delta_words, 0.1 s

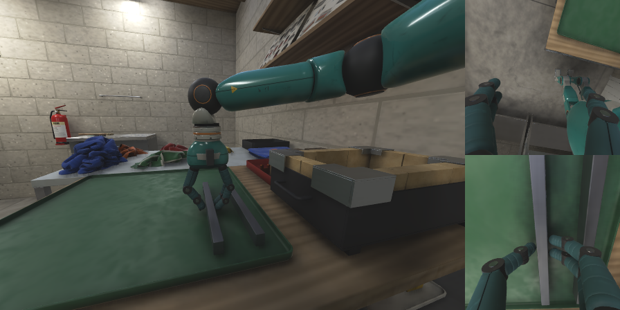R -53 182 335, 0 100 0, 97 0 25, 20, tips 0 -19 145, 12 18 147, -12 19 146. L -414 -95 -74, 0 100 0, 90 0 44, 126, tips 0 75 145, 12 -74 147, -12 -74 147. Base. Head -26 12. Camera 209, 0 20 98, 100 0 0

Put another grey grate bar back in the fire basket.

R right 0 close 8t500505500i500495500m500496500 B500500500 E500500
